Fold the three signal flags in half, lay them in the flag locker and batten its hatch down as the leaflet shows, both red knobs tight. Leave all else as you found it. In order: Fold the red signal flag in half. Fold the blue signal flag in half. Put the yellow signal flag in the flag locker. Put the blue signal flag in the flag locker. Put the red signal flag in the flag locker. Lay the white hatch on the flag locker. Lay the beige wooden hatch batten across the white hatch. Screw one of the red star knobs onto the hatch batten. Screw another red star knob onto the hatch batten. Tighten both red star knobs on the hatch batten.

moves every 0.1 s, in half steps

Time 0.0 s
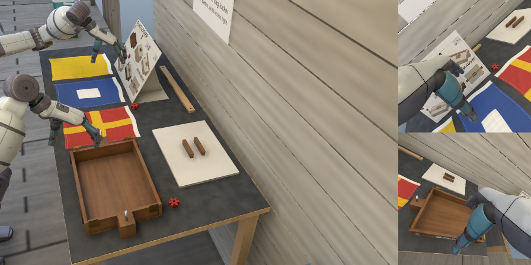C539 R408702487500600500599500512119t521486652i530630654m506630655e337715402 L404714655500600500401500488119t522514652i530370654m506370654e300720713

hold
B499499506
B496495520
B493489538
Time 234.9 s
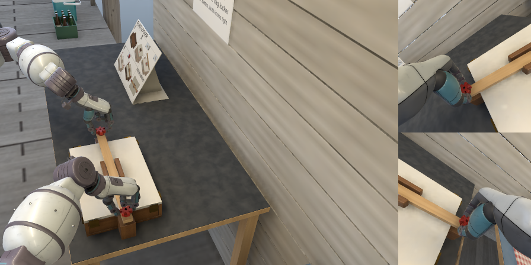C539 R457730441506600503593493537017t523531653i523582654m509556578e402680317 L417730540500600500407500463017t522468653i524419655m509444579e308681611

R502502500
Ri503480494
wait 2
Rt501511498i502490498 Lt500488497i501510497
Rt500499500i500499500 Lt500499500i500501500
Ri500501500 Lt500501500i500499500
L500502502
R502502500t500500499i500501500 Lt500501500i500499500
Rt500499500i500501500
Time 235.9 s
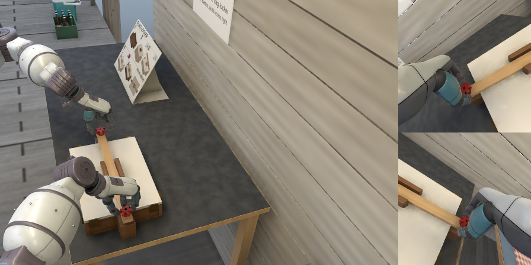C539 R457730441506600503593493537021t523529653i523583655m509556578e402680317 L417730540500600500407500463021t522471653i523417655m509444579e309681611

Rt500496500i499504500 Lt500504500i499495500m500500501
Ri499505499 Li499493500m500501506
Rt500497500 Lt499503500i498493500m500500507
Rt499500500m500499504 Lt499500500i499497500m500500507
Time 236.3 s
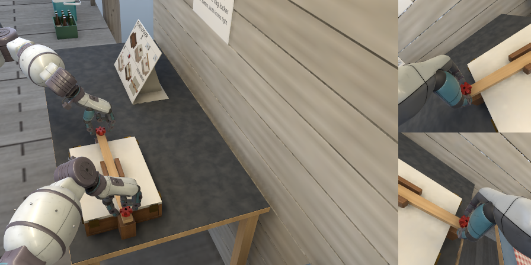C539 R457730441506600503593493537027t523525653i522588654m509556579e402680317 L417731540500600500407500463027t522475653i522410655m509444585e308681611

R496500511498500502500t499501500i499501501m500500507 L495500509m500500507
R488500530495500509500i500501501m500500507 L487500524i500501500m500500503
R480498527494500511500m500500507 L479500519t500499500m500500503
R471498496 L473500492m500500502
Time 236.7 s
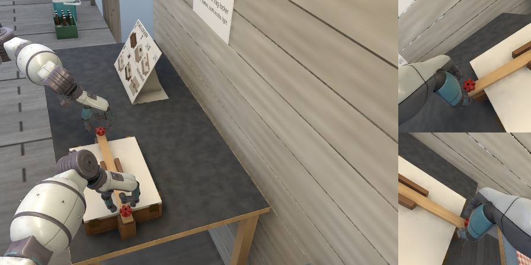C539 R454730445501600500593499537026t522526653i522589655m509555588e406679321 L414731543500600500407500463026t521474653i522410655m509445590e304682613

R484498460 L486500460
R515500435m500500503 L515498437m500500502e556486484
R542502445m500499504 L540500444i501508500m500501502
R553502476i499490499 L551500476i502512499
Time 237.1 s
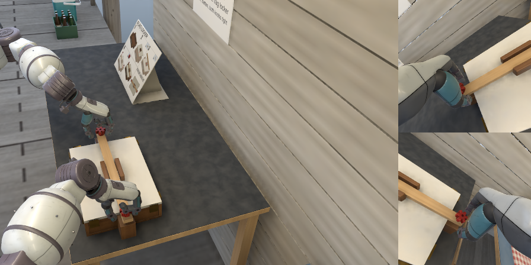C539 R456730436501600500593499537028t522526653i522594655m509555591e400681314 L417731534500600500407500463027t521473653i522408655m509445592e313680610

R540500522i500493499 L538500525
R513498563i500498500e542482548 L511502563i500501500
R480500572i500501500e540476551 L480502572i499499500
R456498555t507508500 L456500557
